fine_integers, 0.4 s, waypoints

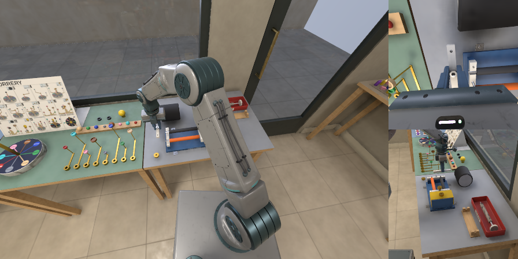R 496 367 79, 0 0 -100, 19 -98 0, 16. Base. Camera -1 153 695, 62 1 -79, 2 -100 0
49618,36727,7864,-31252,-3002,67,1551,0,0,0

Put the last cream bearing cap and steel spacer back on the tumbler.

46295,31633,11187,-31264,-3013,129,0,2,0,1
